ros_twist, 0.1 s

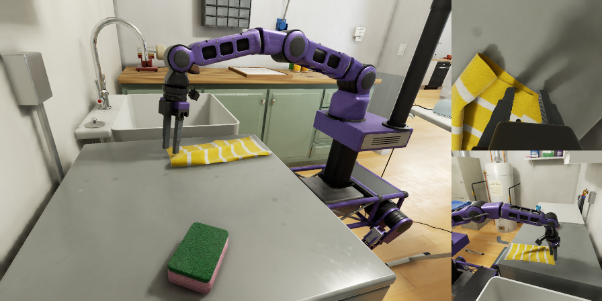R 742 130 24, 14 10 -99, 58 -81 0, 34. Camera 769 762 319, -27 -86 -44, -96 27 5

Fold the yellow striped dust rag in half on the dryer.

twist: {linear: {x: -0.003, y: 0.002, z: -0.030}, angular: {x: 0.00, y: 0.00, z: 0.00}}
gripper: {position: 0.034}
